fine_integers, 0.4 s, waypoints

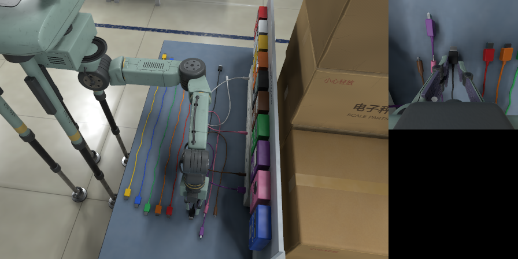R 645 -388 27, -1 -18 -98, -100 4 0, 19. Base. Camera 693 -717 975, -8 56 -82, 99 14 0
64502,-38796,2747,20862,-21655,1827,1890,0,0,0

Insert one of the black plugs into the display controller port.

60958,-37007,5989,23124,-19431,2053,16,6,1,3
